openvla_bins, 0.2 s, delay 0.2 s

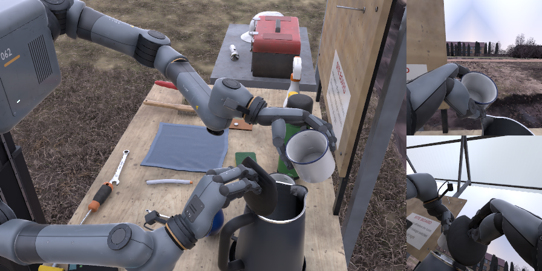R 80 89 707, 86 -15 49, 14 -85 -50, 5, tips 17 36 123, 24 55 125, 6 61 125, -13 50 121. L 220 39 784, 40 90 -19, -89 42 14, 74, tips 16 -3 123, 28 -93 125, 6 -95 124, -17 -92 121. Camera 761, -1 -83 -56

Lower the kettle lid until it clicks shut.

133 126 130 117 118 143 0 128 128 128 128 129 129 128 128 128 128 128 128 108 119 146 116 114 146 157 128 128 128 128 128 128 128 128 128 128 128 128
